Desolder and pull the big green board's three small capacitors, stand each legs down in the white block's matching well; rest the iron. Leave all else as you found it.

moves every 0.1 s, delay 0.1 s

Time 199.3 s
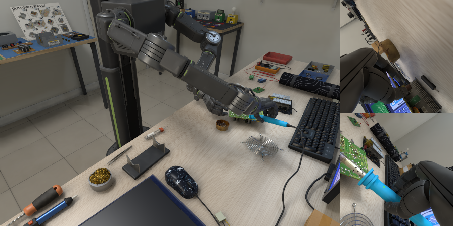C535 R586614404546589504569461561016t513523604i517551606m503551605r490551603l477547592e487552404 L560631438593531482524484596005t513474604i513448606m505464562r492466556l482467550e551580530

L510502499
L509501499
L508501499
L505500500
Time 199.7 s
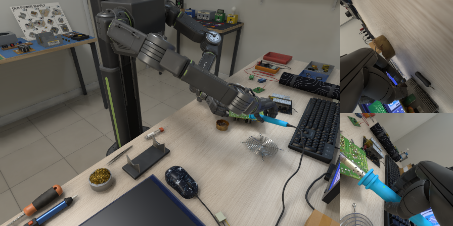C535 R586614404546589504569461561016t513523604i517551606m503551605r490551603l477547592e487552404 L564632438593531482524483596005t513474604i513448606m505464562r492466556l482467550e552580530

L503500501
hold
Ri501491497r499499500
Lt500497500i500504500
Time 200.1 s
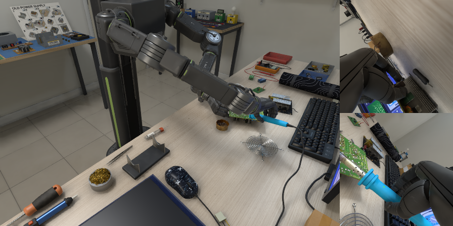C535 R586614404546589504569461561016t513523604i517551606m503551605r490551603l477547592e487552404 L565633437593531482524483596005t513474604i513448606m505464562r492466556l482467550e552580530

L500499501t500495500i501506500
Li501507500
Lt500501500i501507499
Lt500496499i500505498r500500499
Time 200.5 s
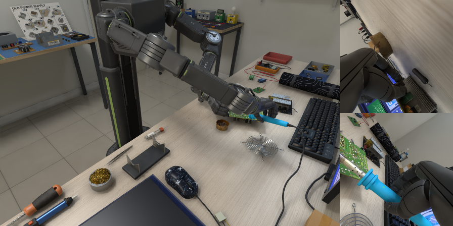C535 R586614404546589504569461561016t513523604i519551606m503551605r489551603l477547592e487552404 L565633437593531482524483596001t513472605i514451607m505464562r492466556l482467550e552580531

Lt500494498i500506497m500500498r500500497l501500498
Lt500490498m500500497
Lt500491498i501506499
R499498501 Lt500493498m500500497r500500498l500500498
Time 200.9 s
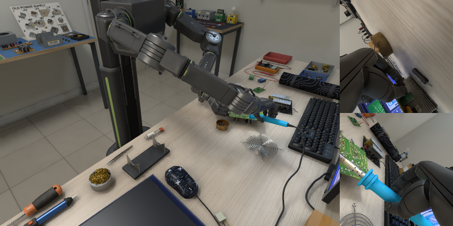C535 R586614404546589504569461561016t513523604i519551606m503551605r489551603l477547592e487552404 L565633437593531482524483596001t513472605i513453605m506463561r492466553l482467549e552580531

Li501508498l500500498
hold
Lm500500498r499499498l500499499
hold
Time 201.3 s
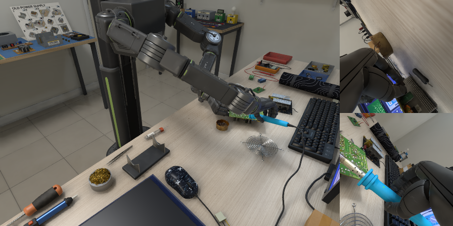C535 R586614404546589504569461561016t513523604i519551606m503551605r489551603l477547592e487552404 L565633437593531482524483596001t513471605i513453606m506463558r492466551l482467546e552580531

Ri499492497r500497499
hold
hold
R500499501
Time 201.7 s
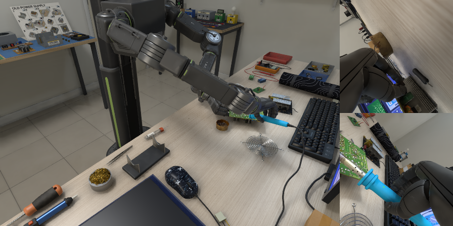C535 R586614404546589504569461561016t513523604i518551605m503551605r489551603l477547592e487552404 L565633437593531482524483596001t513471605i513453606m506463556r491465550l482466546e552580531

R501499501500501499500
hold
hold
hold
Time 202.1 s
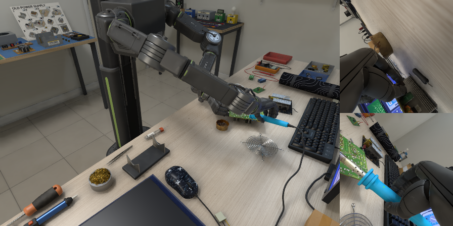C535 R587614404547588504569461561016t513523604i518551605m503551605r489551603l477547592e487552405 L565633437593531482524483596001t513471605i513453606m506463556r491465550l482466546e552580531

hold
hold
hold
hold
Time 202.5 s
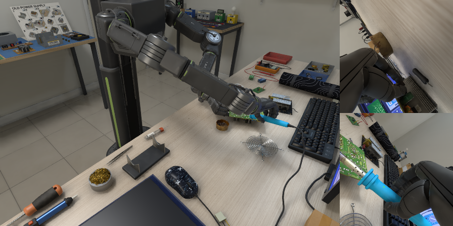C535 R587614404547588504569460560016t513523604i518551605m503551605r489551603l477547592e487553405 L565633437593531482524483596001t513471605i513453606m506463556r491465550l482466546e552580531

R498499501499499500500
hold
hold
R498500502499499500500
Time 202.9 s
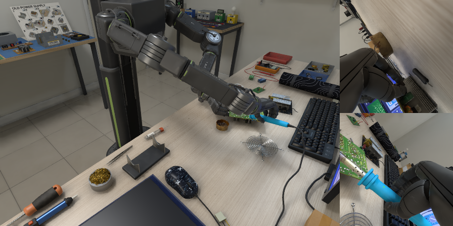C535 R586614403547588504569461561016t513523604i518551605m503551605r489551603l477547592e487553405 L565633437593531482524483596001t513471605i513453606m506463556r491465550l482466546e552580531

hold
R498500502498500499500
hold
hold
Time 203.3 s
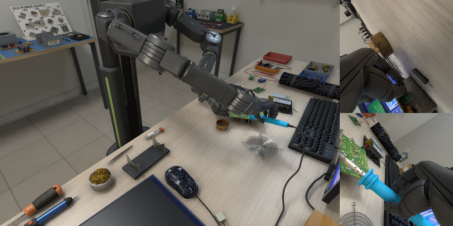C535 R586615404547588503568461562016t513523604i518551605m503551605r489551603l477547592e487553405 L565633437593531482524483596001t513471605i513453606m506463556r491465550l482466546e552580531

R499499502
hold
hold
R500497501501500501500
